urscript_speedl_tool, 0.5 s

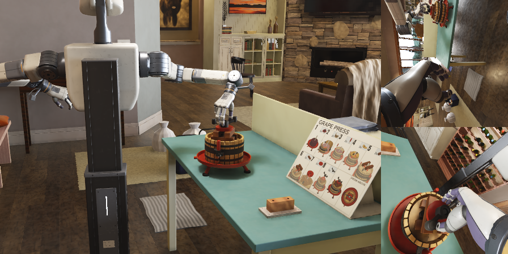R 172 466 1898, 0 100 1, -60 0 -80, 60, tips 15 9 124, 24 84 125, 6 84 125, -10 40 67, -21 39 59. L -662 434 2094, 10 78 62, -99 2 13, 32, tips 15 -23 125, 23 -70 125, 7 -71 126, -10 -40 66, -22 -39 60. Base. Camera 714, 0 25 97, 100 0 0

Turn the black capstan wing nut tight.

speedl(in_tool([-0.002, 0.005, 0.000, 0.00, -0.01, 0.72]), a=5) # right
rq_move(96) # right
set_thumb([0.000, 0.000, 0.000]) # right
set_index([0.000, 0.000, 0.000]) # right
set_middle([0.000, 0.000, 0.000]) # right
set_ring([0.000, 0.000, 0.000]) # right
set_little([0.000, 0.000, 0.000]) # right
speedl(in_tool([0.000, 0.000, 0.000, 0.00, 0.00, 0.00]), a=5) # left
rq_move(170) # left
set_thumb([0.000, 0.000, 0.000]) # left
set_index([0.000, 0.000, 0.000]) # left
set_middle([0.000, 0.000, 0.000]) # left
set_ring([0.000, 0.000, 0.000]) # left
set_little([0.000, 0.000, 0.000]) # left
set_base([0.000, 0.000, 0.000])
